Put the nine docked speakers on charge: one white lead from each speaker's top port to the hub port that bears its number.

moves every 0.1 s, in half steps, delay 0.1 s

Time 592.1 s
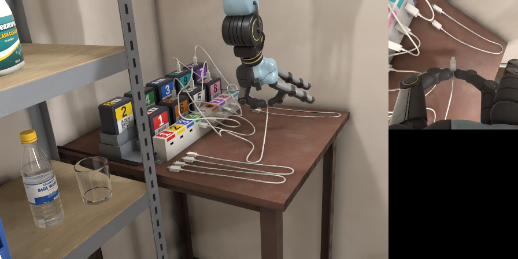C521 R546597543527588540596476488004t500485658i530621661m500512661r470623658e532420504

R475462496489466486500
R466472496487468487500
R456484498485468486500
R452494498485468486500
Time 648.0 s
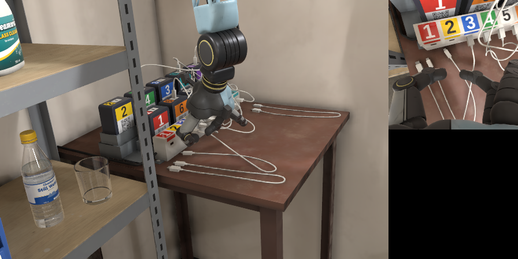C521 R495602498478589541577490563026t500474658i530622659m500523660r470625657e510426475

hold
hold
R498500499
hold
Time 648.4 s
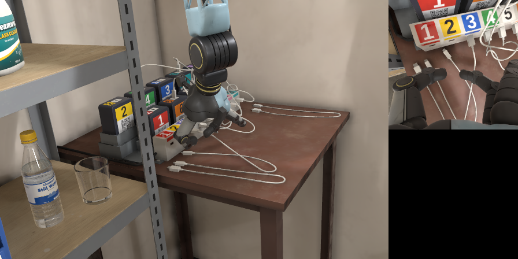C521 R494603498482589541578487562026t500474658i530622659m500523660r470625657e508426471

hold
hold
R489512508m500501500
R479524516
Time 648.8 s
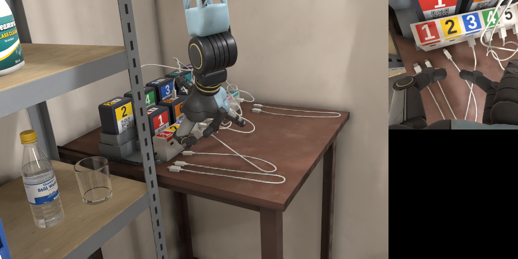C521 R494603498482589541577487562026t500474658i530622659m500523660r470625657e508426471

R470538525e487538494
R469542527
R476538521
R488532514
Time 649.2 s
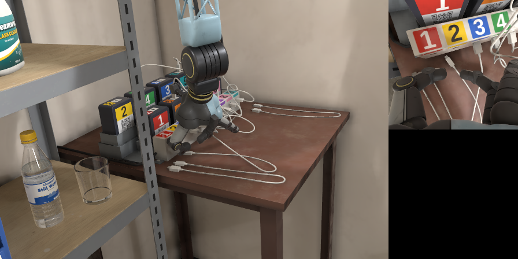C521 R488611503482589541577487562027t500474658i530622659m500524660r470625657e506435470

R496524509
R497518505
Ri500504496
R500504500i500504496
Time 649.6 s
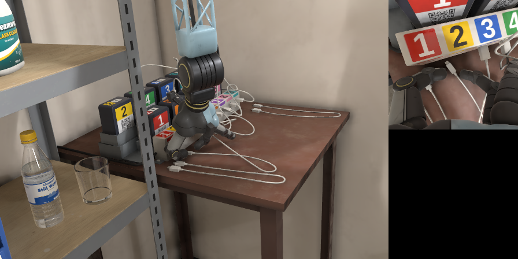C521 R487615505482589541577487562026t500475657i530623658m500524660r470625657e505438470

Ri500504495
Rt500499501i500505495
Ri500505495
Ri500505494
Rt500498501
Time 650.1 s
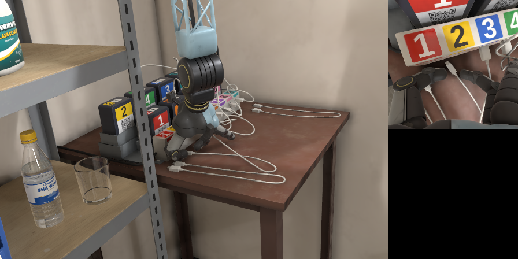C521 R487615505482589542578487562026t500475657i530625657m500524660r470625657e505438471

Ri500504495
Rt500498502i500504494
Ri500505494
Rt500502501i500501499m500496500
Rt500504501i500500499m500495500
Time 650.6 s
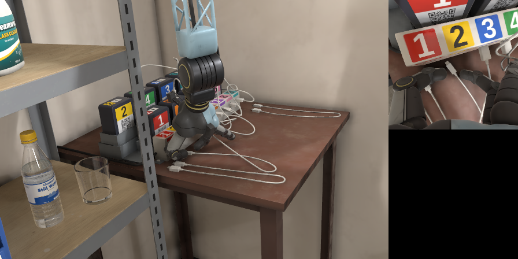C521 R487615505482589541578487562027t500474657i530625657m500524660r470625657e506438471

Ri500499500m500495500
Rt500504500i500501499m500495500
Rt500503500i500502498m500495500
R500502500500500500500t500503500m500495500
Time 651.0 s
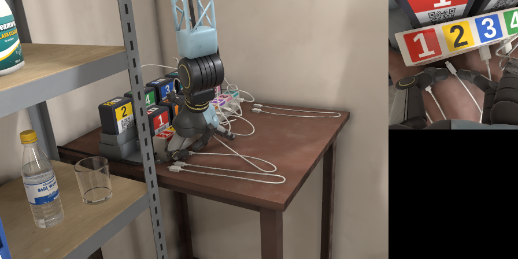C521 R487615505482589541578487562017t500478658i530622659m500518660r470625657e506438471

Rt500503500m500495500
Rt500503500m500495500
Rt500504500m500495500
Rt500504500m500495499
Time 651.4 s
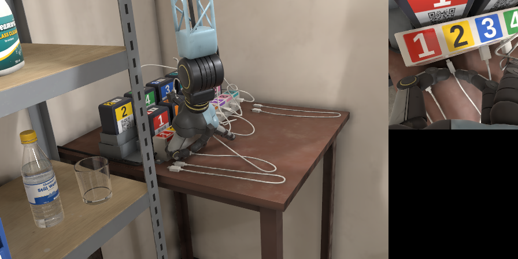C521 R487615505482589542578487561009t500481658i530622659m500513660r470625657e505438471

Rt500502499i500502498m500495498
Rt500507496i500499501m500487492r500496503
Rt500512493i500495504m500480487r500493506
Rt500514492i500491507m500478485r500493506
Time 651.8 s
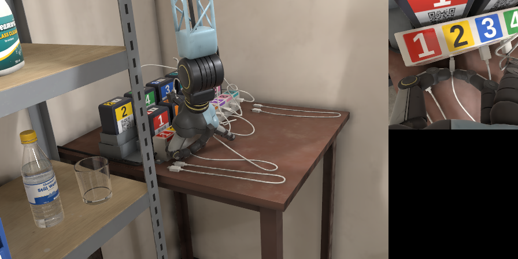C521 R487615505482589542578487561005t500483658i530622660m500511660r470621660e505438470

Ri500490508m500477485r500492506
Rt500515491i500491506r500492506
Ri500493505r500492506
Ri500493505m500477485r500492505
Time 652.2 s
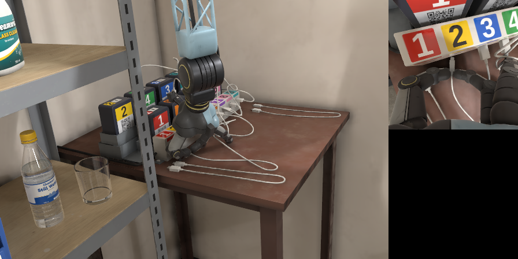C521 R487615505482589542578487561004t500483658i530615665m500510660r470613666e505438470

Rr500492505
Ri500494504r500492505
Rr500492505
hold
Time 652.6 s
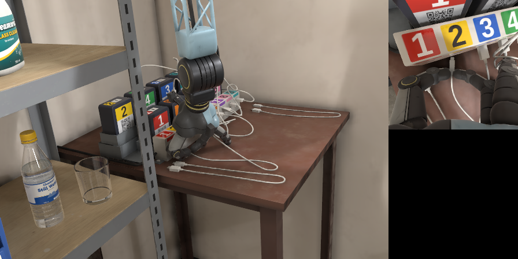C521 R487615505483589543578486561004t500483659i530613667m500510660r470608670e505438469

hold
hold
Rt500516490i500505496m500477485r500513491
hold
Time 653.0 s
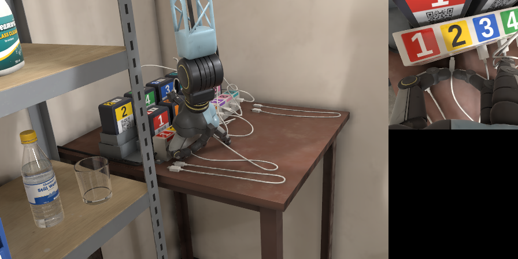C521 R487615505484589543578485561004t500483659i530612667m500510660r470607670e504438468

Ri500505496
R497504501i500505496r500510491
Ri500505496r500508493
Ri500505496
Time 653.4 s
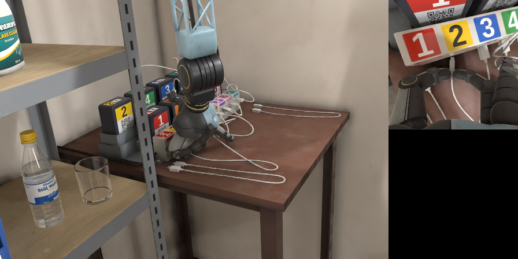C521 R487615505483589542578486561004t500483659i530616664m500510661r470620661e505438470

Ri500505496
hold
hold
hold
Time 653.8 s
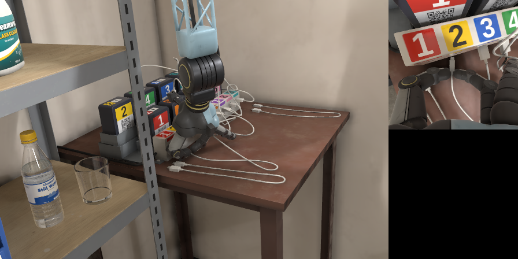C521 R487615505482589542578487561004t500483659i530620661m500510661r470625656e505438470

hold
hold
R501496494
R504488488
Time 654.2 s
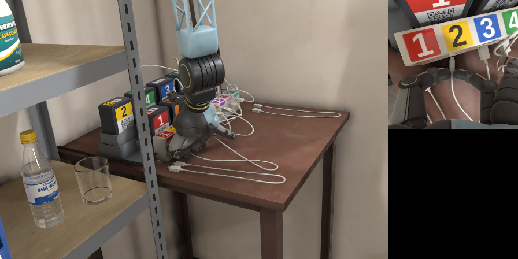C521 R487614504482589541578487562004t500483659i530621661m500510661r470626656e506438471

R505478485493494505500
R505470485483488512500
R507468490474486512500
R504468491470484507500
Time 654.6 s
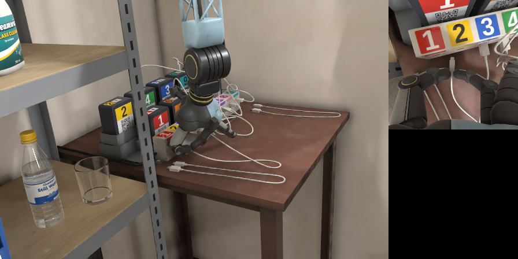C521 R488610501475592532574497567004t500483659i530621660m500510661r470626656e514431484

R501470489468482497500
R498470490468482488500
R496470496471482481500
R493470496476480477500
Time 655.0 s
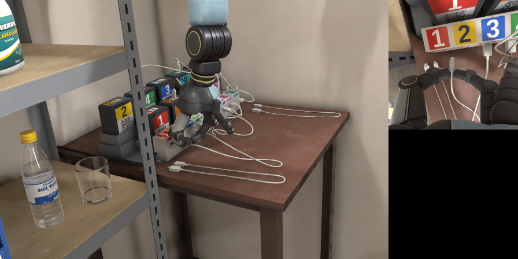C521 R488605499477597512567507574004t500483659i530621660m500510661r470626656e522425494

R490472497481480471500
R484474501487482467500e443482400
R478478504495484464500e433500384
R476484508501486462500e434522387
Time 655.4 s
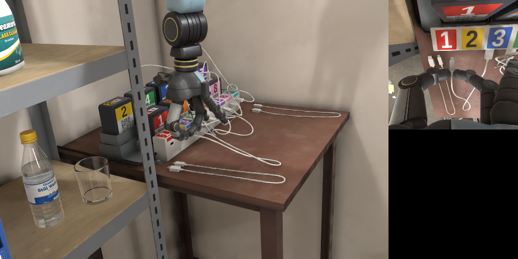C521 R486599499499600499557501582004t500483659i530621660m500510661r470626656e514420478

R476490513504490466500e444534403
R475494514504494475500e460534429
R479492514
R485490513502498501500
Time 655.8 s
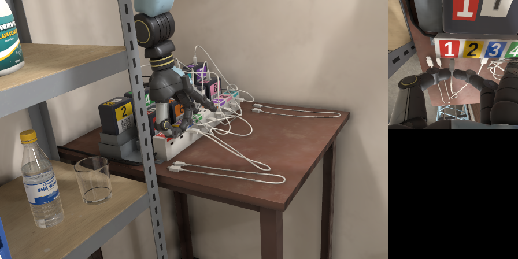C521 R482597501516599501553491585004t500483659i530621660m500510661r470626656e506425465

R486488511504498511500
R488490510504498515500
R488494505504498513500
R493498505505500512500
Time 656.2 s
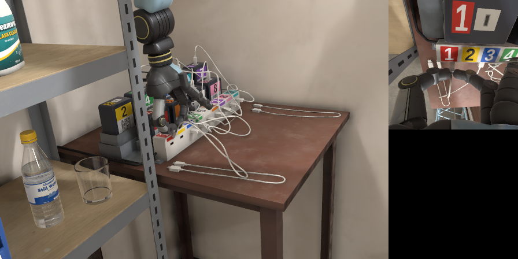C521 R479595503508600503552493585004t500483659i530621660m500510661r470626656e508422467

R496500503
R499498502
R505492498
R513482496
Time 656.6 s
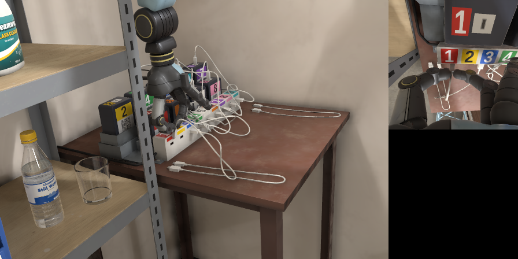C521 R479595503505600505553493585004t500483659i530621660m500510661r470626656e509420467

R521464497
R523448503500496500500
R521436512500486496500
R515434519499474493500
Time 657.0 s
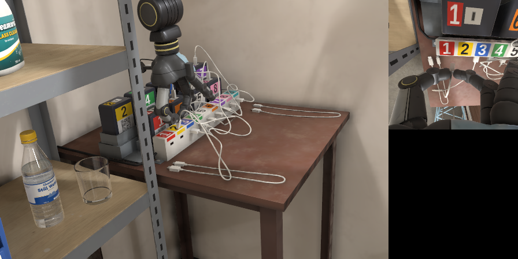C521 R483586504505600505549493587004t500483659i530621660m500510661r470626656e512411467

R511438523500466491500
R510442525501462489500
R508446529501462489500
R503450535499462488500
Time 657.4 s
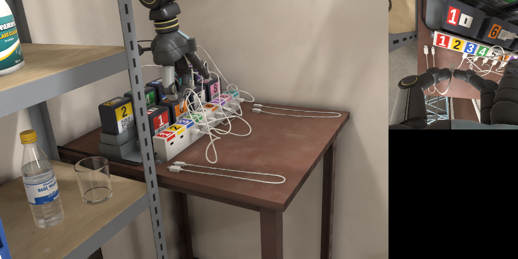C521 R485575508509599508529490595004t500483659i530621660m500510661r470626656e515404466

R499454542499462488500
R497458546501462489500
R496458547501462489500
R496460549501462489500
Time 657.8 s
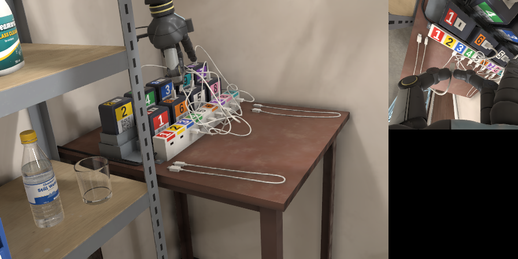C521 R485566516514598511502489599004t500483659i530621660m500510661r470626656e518399467

R495462551500462491500
R495466551500462491500
R491472554501462489500
R489480553501466489500
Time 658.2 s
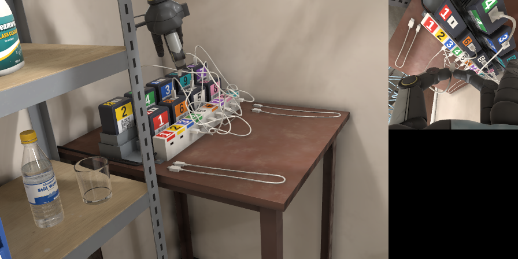C521 R484558527517597515474489596004t500483659i530621660m500510661r470626656e521397470

R491490536501478494500
hold
hold
hold
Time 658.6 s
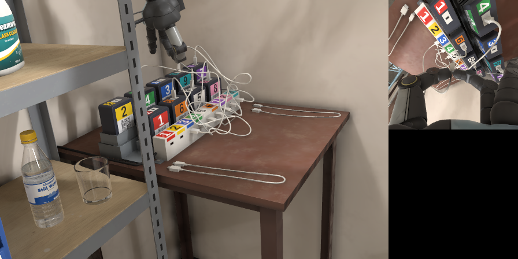C521 R483556533519597518461490592004t500483659i530621660m500510661r470626656e522398473

R500500500500500500500
hold
hold
hold
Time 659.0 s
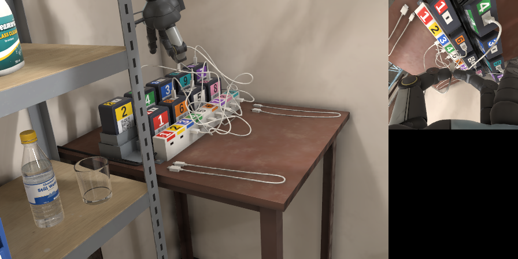C521 R483556533519597518461490592004t500483659i530621660m500510661r470626656e522398473

hold
hold
hold
hold
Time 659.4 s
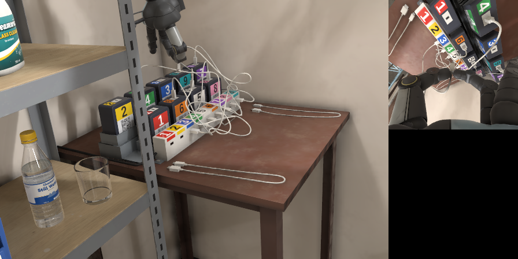C521 R483556533519597518461490592004t500483659i530621660m500510661r470626656e522398473

R495498524500484496500
R488498547500470491500
R485498562500462491500
R483498561500462491500e509520536
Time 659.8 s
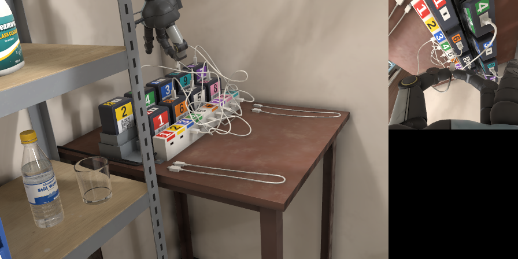C521 R481556540520596521446493584004t500483659i530621660m500510661r470626656e522401477

R484498559500462491500
R480504557500462491500
R472512555502462492500
R467520548502462492500
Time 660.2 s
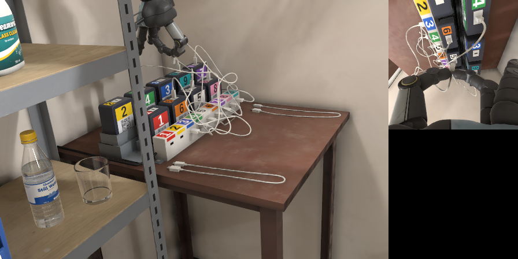C521 R477556552520594526426497567004t500483659i530621660m500510661r470626656e523407484

R461530543502468492500
R458538539501476494500
R462544530
R475540519502496501500
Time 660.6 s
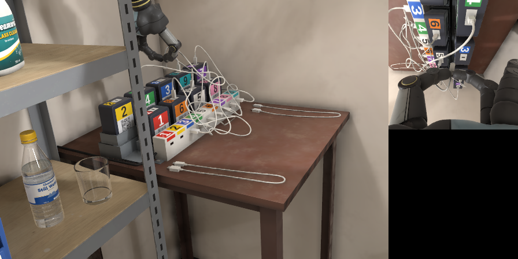C521 R469564560520593530415501553004t500483659i530621660m500510661r470626656e520419488

R489526508
hold
hold
hold
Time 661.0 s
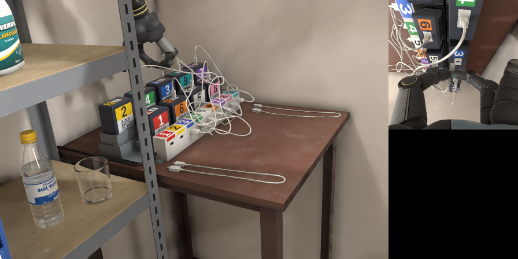C521 R467567561519593531415500553004t500483659i530621660m500510661r470626656e519422489

hold
hold
R495500506496500500500
R490502515492500498500
R491506522487502498500
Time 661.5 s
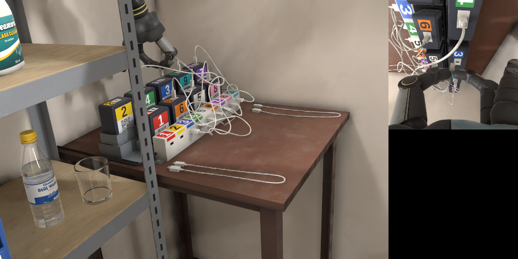C521 R466567562519594529415501553004t500483659i530621660m500510661r470626656e519423489

R492508521487502498500
R493506514
R496508504
hold
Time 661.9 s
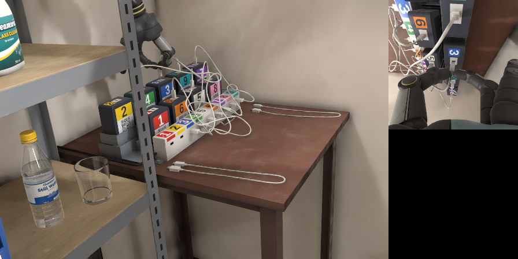C521 R465569565521595523416506553004t500483659i530621660m500510661r470626656e522430496

hold
hold
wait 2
R501500503
R502500505
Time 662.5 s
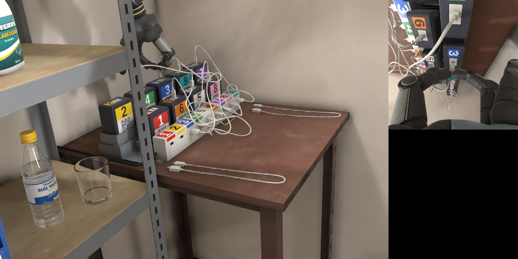C521 R465569565520595523416505553004t500483659i530621660m500510661r470626656e522430496

R503502504
R500504500
hold
hold
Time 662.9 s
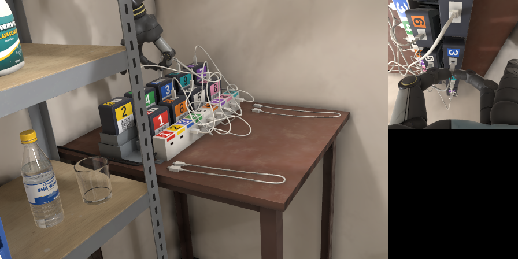C521 R465569566520595523416505553004t500483659i530621660m500510661r470626656e522431496

hold
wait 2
R500502500
hold
hold
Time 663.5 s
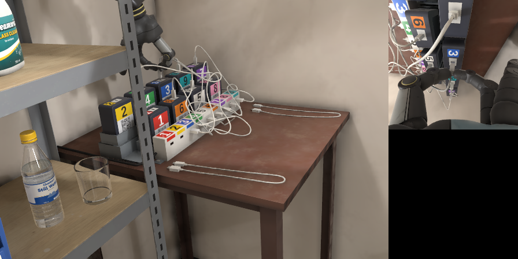C521 R465570566520595523416505553004t500483659i530621660m500510661r470626656e522431496

hold
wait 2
R501498498
R501496498
hold
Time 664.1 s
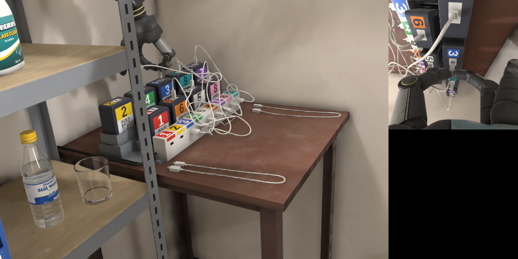C521 R465570566520595523416505553004t500483659i530621660m500510661r470626656e522430496

R498498499
hold
R499500497
hold
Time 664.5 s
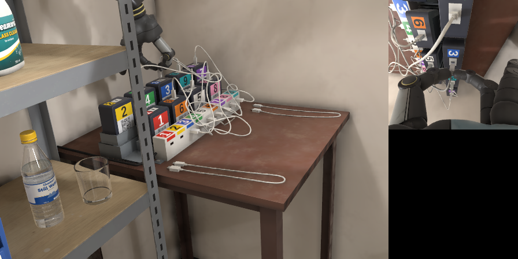C521 R465569566520595523416505553004t500483659i530621660m500510661r470626656e522430496

R500502500
hold
hold
hold
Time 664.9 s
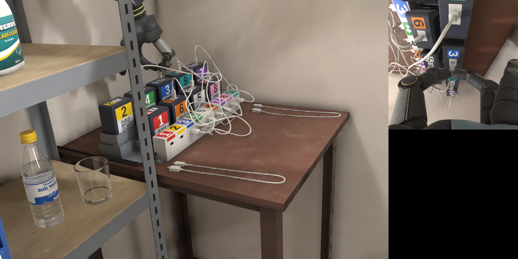C521 R465570566520595523416505553004t500483659i530621660m500510661r470626656e522431496

R501500498
R500502500
R500504500
hold
R500504500
